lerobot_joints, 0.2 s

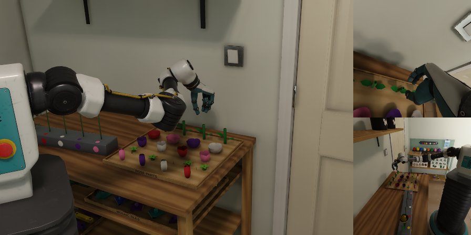R joints 16 64 71 30 -75 56, 393 -741 142, 0 0 -100, 33 -94 0, 23, tips 15 28 124, 24 65 126, 6 66 125, -10 40 66, -21 39 60. Torso joints 380. Base. Camera -948 -135 693, 87 -32 -37, -36 -93 -5
{"j1.pos": 16.1, "j2.pos": 64.1, "j3.pos": 71.4, "j4.pos": 30.4, "j5.pos": -74.9, "j6.pos": 56.5, "grip.pos": 24, "thumb_x.pos": 15.2, "thumb_y.pos": 27.8, "thumb_z.pos": 124.3, "index_x.pos": 23.7, "index_y.pos": 65.3, "index_z.pos": 125.6, "middle_x.pos": 6.0, "middle_y.pos": 65.6, "middle_z.pos": 125.3, "ring_x.pos": -10.0, "ring_y.pos": 40.1, "ring_z.pos": 65.6, "little_x.pos": -21.4, "little_y.pos": 38.6, "little_z.pos": 59.6, "t1.pos": 379.8, "forward.pos": 0.0, "left.pos": 0.0, "turn_left.pos": 0.0}

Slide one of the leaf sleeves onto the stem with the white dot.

{"j1.pos": 15.4, "j2.pos": 62.1, "j3.pos": 67.7, "j4.pos": 27.9, "j5.pos": -72.5, "j6.pos": 58.7, "grip.pos": 25, "thumb_x.pos": 15.2, "thumb_y.pos": 27.3, "thumb_z.pos": 124.5, "index_x.pos": 23.9, "index_y.pos": 66.0, "index_z.pos": 125.8, "middle_x.pos": 6.0, "middle_y.pos": 66.2, "middle_z.pos": 125.5, "ring_x.pos": -10.0, "ring_y.pos": 40.2, "ring_z.pos": 67.0, "little_x.pos": -21.2, "little_y.pos": 38.3, "little_z.pos": 59.7, "t1.pos": 379.8, "forward.pos": 0.0, "left.pos": 0.0, "turn_left.pos": 0.0}
